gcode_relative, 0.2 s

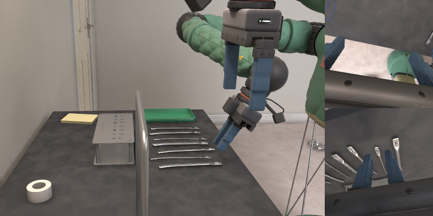R 626 295 45, 50 -2 -87, 3 100 0, 22. L 686 563 253, 0 0 -100, 0 -100 0, 110. Camera 863 1027 374, -11 -95 -30, -99 11 2

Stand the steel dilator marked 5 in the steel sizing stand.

T1 G91 G1 X18.3 Y-3.5 Z-11.5 A0.0 B0.0 C0.0 S19.4
T2 G91 G1 X-0.1 Y0.1 Z0.0
